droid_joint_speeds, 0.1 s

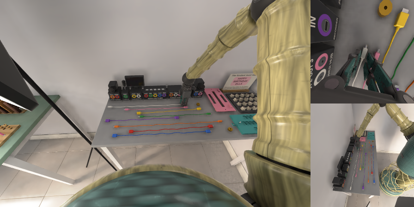R joints 131 12 6 102 -28 -32 109, 751 -268 26, 0 -3 -100, -100 -1 0, 20. Torso joints 594. Base. Camera 131 -4 645, 71 -3 -71, -5 -100 0

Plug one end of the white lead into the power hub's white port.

[0.00, 0.00, 0.00, 0.00, 0.00, 0.00, 0.00, 0.82, 0.000, 0.000, 0.000, 0.00]
